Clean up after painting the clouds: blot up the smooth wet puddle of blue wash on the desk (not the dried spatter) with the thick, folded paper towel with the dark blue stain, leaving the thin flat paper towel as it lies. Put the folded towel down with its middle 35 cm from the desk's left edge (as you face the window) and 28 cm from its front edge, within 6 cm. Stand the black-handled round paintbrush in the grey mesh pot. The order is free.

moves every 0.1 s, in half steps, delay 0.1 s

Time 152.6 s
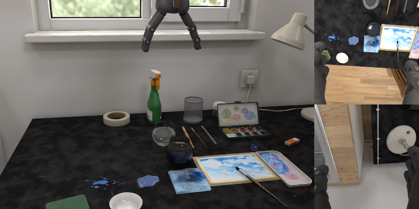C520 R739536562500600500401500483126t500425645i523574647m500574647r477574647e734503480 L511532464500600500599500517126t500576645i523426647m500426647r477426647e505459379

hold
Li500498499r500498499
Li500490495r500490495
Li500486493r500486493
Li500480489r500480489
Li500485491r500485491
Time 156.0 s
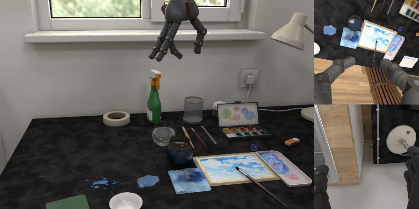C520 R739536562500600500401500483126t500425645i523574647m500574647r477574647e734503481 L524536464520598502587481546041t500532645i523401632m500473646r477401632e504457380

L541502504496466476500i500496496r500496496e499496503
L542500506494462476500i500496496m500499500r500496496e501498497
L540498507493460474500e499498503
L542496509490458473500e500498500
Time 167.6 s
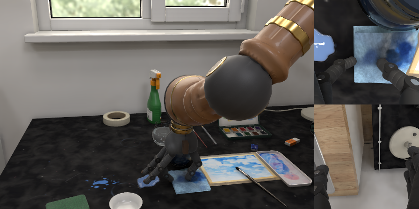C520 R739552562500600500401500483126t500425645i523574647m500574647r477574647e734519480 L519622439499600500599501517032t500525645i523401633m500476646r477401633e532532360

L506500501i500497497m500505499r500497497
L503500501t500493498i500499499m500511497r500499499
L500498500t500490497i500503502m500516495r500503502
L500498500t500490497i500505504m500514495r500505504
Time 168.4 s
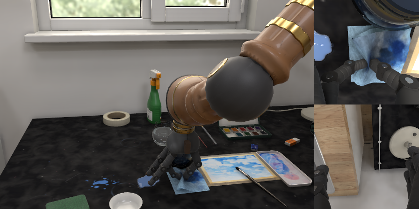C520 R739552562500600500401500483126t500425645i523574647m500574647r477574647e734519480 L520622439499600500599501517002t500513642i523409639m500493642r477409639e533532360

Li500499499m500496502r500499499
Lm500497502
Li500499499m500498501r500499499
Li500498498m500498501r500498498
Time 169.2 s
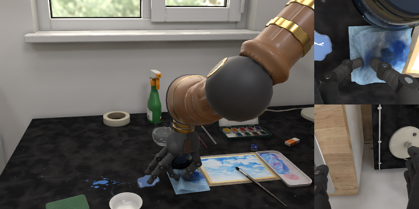C520 R739552562500600500401500483126t500425645i523574647m500574647r477574647e734519480 L520621439499600500599501517007t500514644i523406636m500489645r477406636e533532360

Lt500499502i500492493m500500503r500492493
Lt500499502m500499503
Lm500503501
Lt500495500m500505500
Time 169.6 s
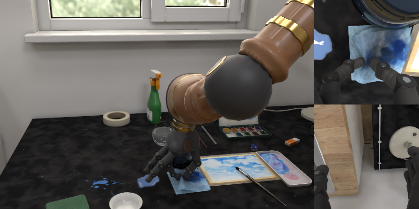C520 R739552562500600500401500483126t500425645i523574647m500574647r477574647e734519480 L520621439499600500599501517004t500513645i523400631m500490647r477400631e532532360

Lt500495500m500505500
Lt500495500m500505500
Lt500494499m500507499
L500496500t500493499m500508499
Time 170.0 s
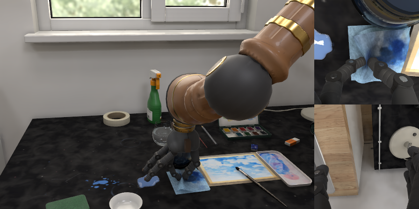C520 R739552562500600500401500483126t500425645i523574647m500574647r477574647e734519480 L520621439499600500599501517001t500510646i523398629m500492648r477398629e532532360

L500492500t500494497m500509496
L499482498t500489495i500502502m500516492r500502502
L497470499t500485493i500504504m500523488r500504504
L493460497i500506505r500506505
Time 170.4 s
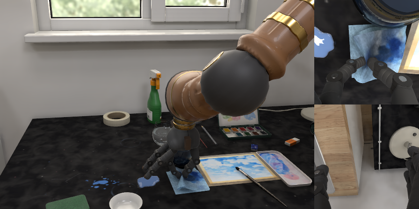C520 R739552562500600500401500483126t500425645i523574647m500574647r477574647e734519480 L520618439499600500599501517000t500510646i523399630m500492648r477398629e531530360

L491450497i500506505m500522489r500506505
L487450494i500506505r500506505
L482454495i500507505r500507505
L486470497i500507504r500507504
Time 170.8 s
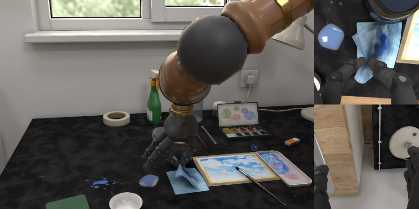C520 R739552562500600500401500483126t500425645i523574647m500574647r477574647e734519480 L518608438499600500599501517000t500510646i523405635m500493648r477405635e521517359

Li500507504r500507504
L501498497i500507504r500507504
Li500506503r500506503
Li500506503r500506503
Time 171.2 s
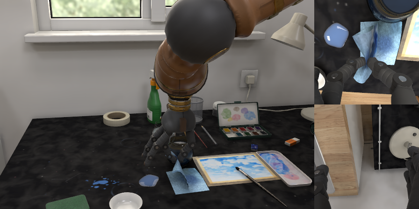C520 R739552562500600500401500483126t500425645i523574647m500574647r477574647e734519480 L516605438499600500599501517000t500510646i523413640m500492648r477413640e517510361

Li500505503r500505503
hold
Li500503502r500503502
Li500504502r500504502
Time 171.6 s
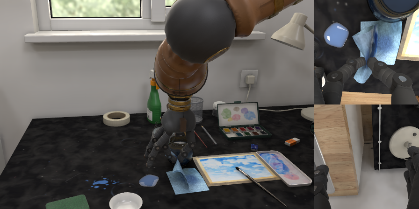C520 R739552562500600500401500483126t500425645i523574647m500574647r477574647e734519480 L516606438499600500599501517000t500510646i523419643m500493648r477419643e517510361

hold
hold
L481500493
L462502486
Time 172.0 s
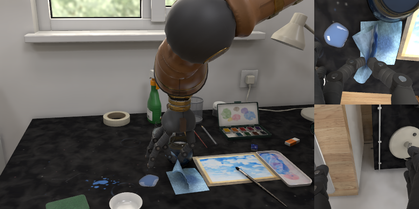C520 R739552562500600500401500483126t500425645i523574647m500574647r477574647e734519480 L516606438499600500599501517000t500510646i523422645m500493648r477422645e517510361

L450520485501498497500
L442540485
L442554485
L449558488
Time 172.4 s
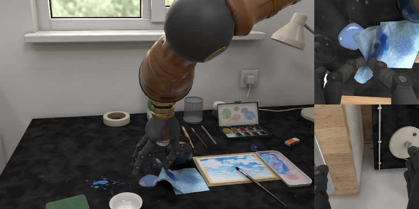C520 R739552562500600500401500483126t500425645i523574647m500574647r477574647e734519480 L504611435501600500598499518000t500510646i523422645m500493648r477422645e517510361

L462550493
L473538496
L486520500
L491506504
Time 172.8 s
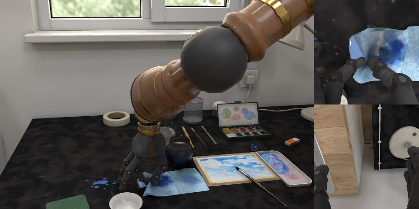C520 R739552562500600500401500483126t500425645i523574647m500574647r477574647e734519480 L497622433501600500598499518000t500510646i523422645m500493648r477422645e523522363

L492498513
L490498518
L489500524
L489500527
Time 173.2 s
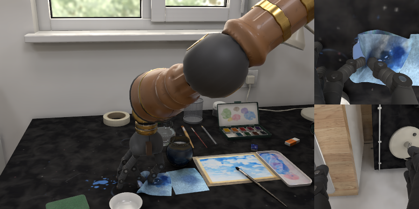C520 R739552562500600500401500483126t500425645i523574647m500574647r477574647e734519480 L495622436500600500598500518000t500510646i523422645m500493648r477422645e524524365

L488498529
L490498528
L489500524
L489500519
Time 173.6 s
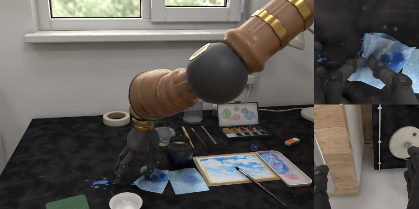C520 R739552562500600500401500483126t500425645i523574647m500574647r477574647e734519480 L492622443500600500598500518000t500510646i523422645m500493648r477422645e526529371

L493500514
L493498507
L493498500
L493500493
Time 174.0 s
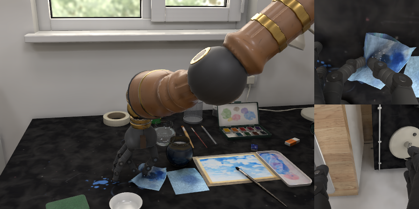C520 R739552562500600500401500483126t500425645i523574647m500574647r477574647e734519480 L491621445500600500598500518000t500510646i523422645m500493648r477422645e527531375

L496500483
L497500478
L498498475
L500500471
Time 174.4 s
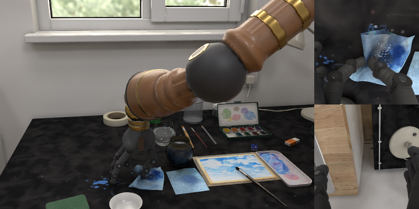C520 R739552562500600500401500483126t500425645i523574647m500574647r477574647e734519480 L490622442500600500598500518000t500510646i523422645m500493648r477422645e526529372

L499500469
L499500469
L499498472
L498498475
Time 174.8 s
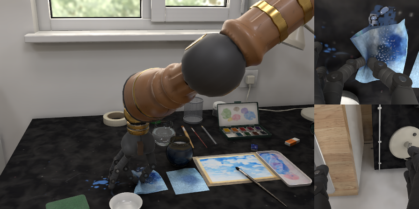C520 R739552562500600500401500483126t500425645i523574647m500574647r477574647e734519480 L489622435500600500598500518000t500510646i523422645m500493648r477422645e524525367

L495500482
L495500489
L495500496
L493500504
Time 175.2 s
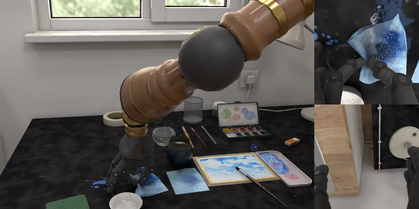C520 R739552562500600500401500483126t500425645i523574647m500574647r477574647e734519480 L488622432500600500598500518000t500510646i523422645m500493648r477422645e522522365

L492500513
L490500518
L489498524
L489498527
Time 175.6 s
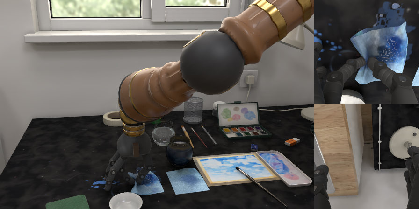C520 R739552562500600500401500483126t500425645i523574647m500574647r477574647e734519480 L486622435500600500598500518000t500510646i523422645m500493648r477422645e523524367

L490500528
L489500527
L489498524
L490500521
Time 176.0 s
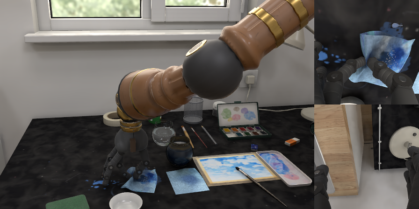C520 R739552562500600500401500483126t500425645i523574647m500574647r477574647e734519480 L484622441501600500598499518000t500510646i523422645m500493648r477422645e525528373

L491500515
L491494508
L491468497
L488442489
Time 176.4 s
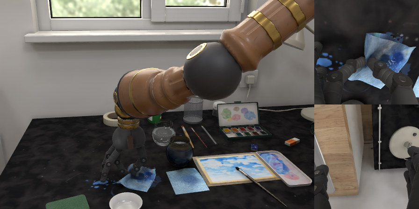C520 R739552562500600500401500483126t500425645i523574647m500574647r477574647e734519480 L482621444501600500598500518000t500510646i523422645m500493648r477422645e526530378

L489430483
L492430484
L494442487
L495460492
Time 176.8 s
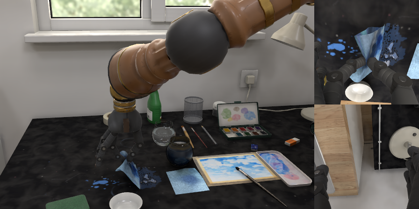C520 R739552562500600500401500483126t500425645i523574647m500574647r477574647e734519481 L480606441500600500598500518000t500510646i523422645m500492648r477422645e517516371

L497480495
L499492498
hold
hold
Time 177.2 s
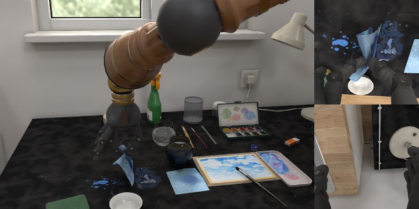C520 R739552562500600500401500483126t500425645i523574647m500574647r477574647e734519481 L479602440500600500598500518000t500510646i523422645m500493648r477422645e514509369

L500500500
hold
hold
hold
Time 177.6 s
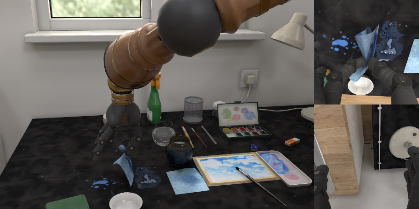C520 R739552562500600500401500483126t500425645i523574647m500574647r477574647e734519480 L479602440500600500598500518000t500510646i523422645m500493648r477422645e514509370

hold
hold
hold
hold
